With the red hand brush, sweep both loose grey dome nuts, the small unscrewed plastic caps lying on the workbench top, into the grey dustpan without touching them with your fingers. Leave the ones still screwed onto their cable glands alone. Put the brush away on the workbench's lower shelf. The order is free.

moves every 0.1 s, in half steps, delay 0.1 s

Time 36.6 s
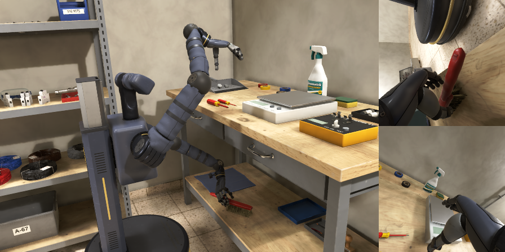C516 R546524602534594501594466502096t515488623i521606624m504606625r487607622l472604602e509536537 L546728639560574469562482576061t515491624i521415625m504416625r487415621l473413609e469643671

L498454499t500501500i500499500m500498500r500498500
L495434497
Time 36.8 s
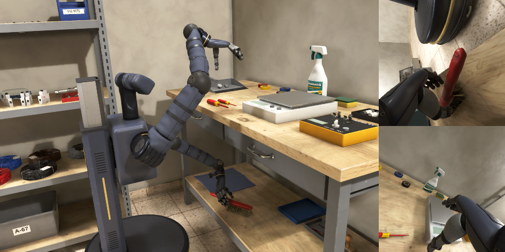C516 R546524602534594501594466502096t515488623i521606624m504606625r487607622l472604602e509536537 L546726639560574469562482577060t515491624i521415625m504416625r487415621l473413609e468642673

L489426496t500502500i500498500l501500501
L467432486m500499500
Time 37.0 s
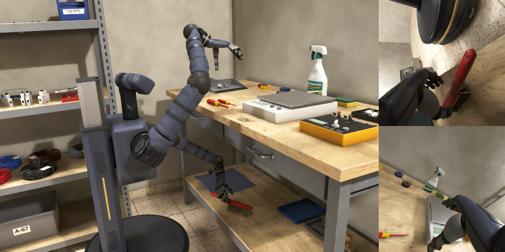C516 R546524602534594501594466502096t515488623i521606624m504606625r487607622l472604602e509536537 L545719638560574469562482577062t515492624i521415625m504414625r487414621l473413609e466638679

L442448477l500499500e457460561
L425466470
